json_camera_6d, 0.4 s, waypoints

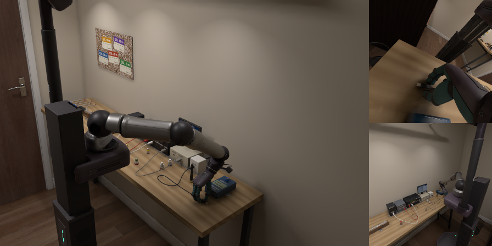R 87 366 1573, -1 95 30, -86 15 -49, 25, tips 16 27 125, 24 67 125, 6 67 125, -10 40 66, -21 39 60. Base. Camera 969, 4 -92 -40
{"arm": {"position": [0.087, 0.366, 1.573], "rotation": [0.507, 0.263, -0.821, -0.862, 0.147, -0.486], "gripper": 0.025, "thumb": [0.016, 0.027, 0.125], "index": [0.024, 0.067, 0.125], "middle": [0.006, 0.067, 0.125], "ring": [-0.010, 0.040, 0.066], "little": [-0.021, 0.039, 0.060]}, "base": [0.000, 0.000, 0.000]}

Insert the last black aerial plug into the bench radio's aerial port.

{"arm": {"position": [0.086, 0.368, 1.572], "rotation": [0.508, 0.264, -0.820, -0.861, 0.146, -0.486], "gripper": 0.010, "thumb": [0.015, 0.036, 0.124], "index": [0.024, 0.058, 0.125], "middle": [0.006, 0.060, 0.125], "ring": [-0.010, 0.040, 0.067], "little": [-0.021, 0.039, 0.060]}, "base": [0.000, 0.000, 0.000]}
